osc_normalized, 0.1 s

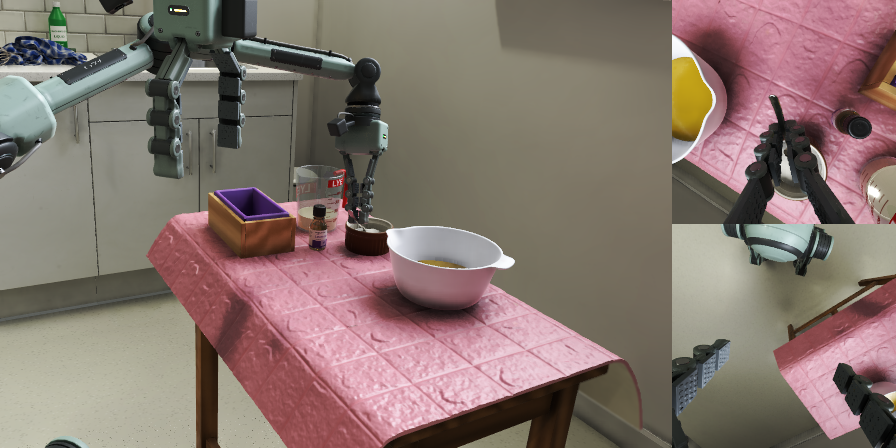R 474 85 288, 0 0 -100, 0 100 0, 116. L 529 594 84, 10 -28 -95, -98 11 -14, 6. Camera 736 -458 444, -21 92 -34, 97 25 7

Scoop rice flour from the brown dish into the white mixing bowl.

[0.000, 0.000, 0.000, 0.000, 0.000, 0.000, -1.00, 0.003, 0.013, -0.015, 0.058, -0.017, -0.001, 1.00]
